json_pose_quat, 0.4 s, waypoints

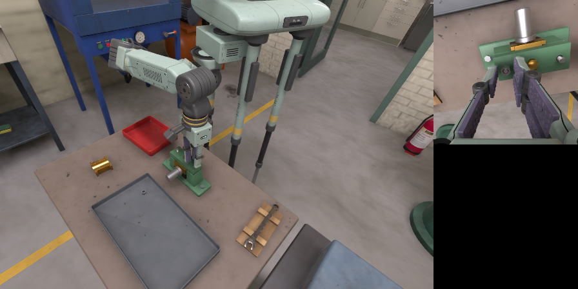R 475 396 117, 0 0 -100, 8 -100 0, 22. Base. Camera 687 808 620, -42 -60 -69, -86 50 8
{"arm": {"position": [0.475, 0.396, 0.117], "rotation": [0.001, 0.999, 0.039, -0.001], "gripper": 0.022}, "base": [0.000, 0.000, 0.000]}

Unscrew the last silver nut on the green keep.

{"arm": {"position": [0.474, 0.396, 0.112], "rotation": [-0.001, 0.944, -0.331, -0.001]}, "base": [-0.001, 0.000, 0.000]}
